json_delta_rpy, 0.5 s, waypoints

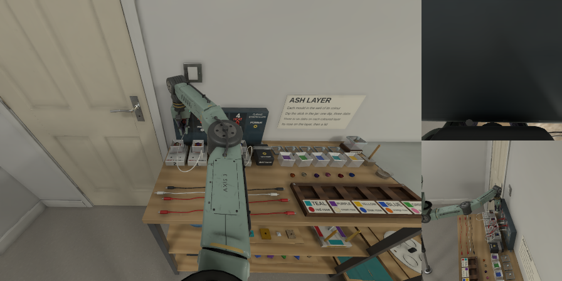R 903 156 925, 10 0 -100, 3 -100 0, 11. Base. Camera 244 2 1344, 81 1 -59, 2 -100 0

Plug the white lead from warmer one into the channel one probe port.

{"arm": {"position": {"x": -0.6, "y": -0.1, "z": 0.1}, "rotation": {"roll": 0.1, "pitch": 0.4, "yaw": -0.7}, "grip": 0.17}, "base": {"forward": -0.5, "left": -0.2, "turn_left": 0.0}}
